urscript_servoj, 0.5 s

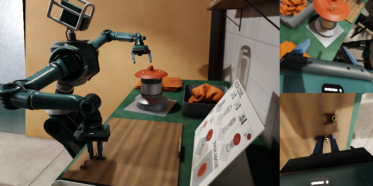R joints 111 120 -114 107 -102 88 87, 214 -580 841, -1 -1 -100, -99 13 1, 22. L joints 129 63 -124 109 -38 55 -54, 441 173 1056, 11 -71 -69, -99 -15 1, 104. Torso joints 347. Base. Camera 362 -1238 1311, 4 94 -33, 100 -5 -3
servoj([1.9290, 2.0877, -1.9884, 1.8737, -1.7757, 1.5341, 1.5264]) # right
rq_move(203) # right
servoj([2.2546, 1.1033, -2.1608, 1.8962, -0.6591, 0.9568, -0.9386]) # left
rq_move(14) # left
set_torso([0.347])
set_base([0.000, 0.000, 0.0000])

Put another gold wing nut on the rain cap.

rq_move(254) # right
set_base([0.000, 0.000, 0.0002])
